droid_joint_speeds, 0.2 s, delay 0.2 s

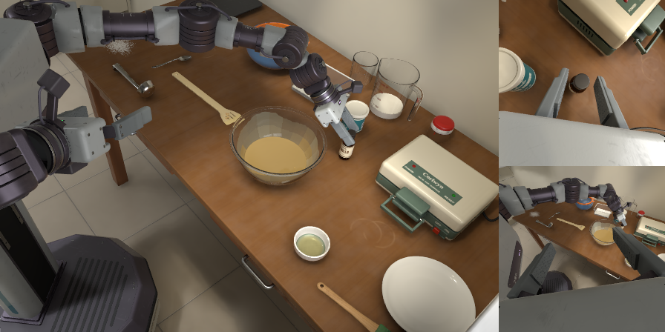R joints 84 61 -17 138 -64 32 -71, 353 -105 438, 24 89 -40, 96 -14 25, 104. L joints 85 26 -93 37 -42 3 -92, 826 271 82, 65 -18 -74, -26 -97 0, 45. Torso joints 621. Camera 590 -590 912, -3 66 -76, 99 9 5

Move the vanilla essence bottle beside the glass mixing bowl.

[0.00, 0.00, 0.00, 0.00, 0.00, 0.00, 0.00, 0.00, -0.01, 0.05, 0.02, 0.11, 0.03, -0.07, 0.01, 1.00, 0.000]
